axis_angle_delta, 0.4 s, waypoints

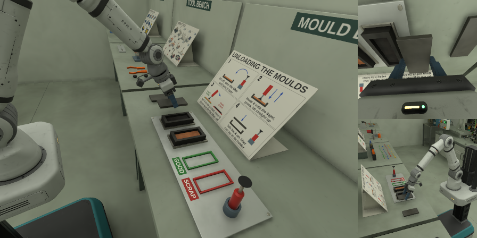R 632 -6 69, 42 -9 -90, 21 98 0, 59. Base. Camera 256 -567 452, 49 65 -58, 83 -54 9

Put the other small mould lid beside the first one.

position: 0.9 4.6 -4.5; rotation: 0.74 -0.50 0.44 0.3; gripper: 4.9
base: 0.0 0.0 0.0
